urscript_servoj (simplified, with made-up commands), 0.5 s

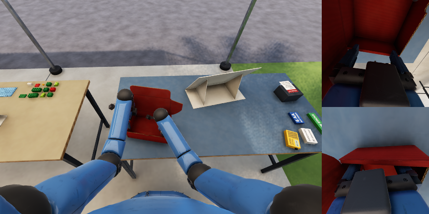R joints -28 17 76 -13 -85 125, 539 -31 817, 24 -13 -96, -96 11 -25, 93. L joints -5 21 82 -3 -103 -95, 560 185 872, 1 6 -100, -99 16 0, 94. Torso joints 717. Base. Head 0 54. Camera 98 -1 1634, 59 0 -81, 0 -100 0
right: servoj([-0.4841, 0.3019, 1.3343, -0.2295, -1.4901, 2.1860])
right: rq_move(2)
left: servoj([-0.0893, 0.3689, 1.4324, -0.0597, -1.7986, -1.6594])
left: rq_move(1)
set_torso([0.717])
set_base([0.000, 0.000, 0.0000])
set_head([-0.0014, 0.9432])

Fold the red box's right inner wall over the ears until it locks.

right: servoj([-0.5233, 0.2330, 1.4427, -0.3325, -1.4227, 2.2240])
right: rq_move(1)
left: servoj([-0.0838, 0.3650, 1.3877, -0.0521, -1.7496, -1.6627])
left: rq_move(0)
set_torso([0.716])
set_base([0.000, 0.000, 0.0002])
set_head([0.0005, 0.9429])
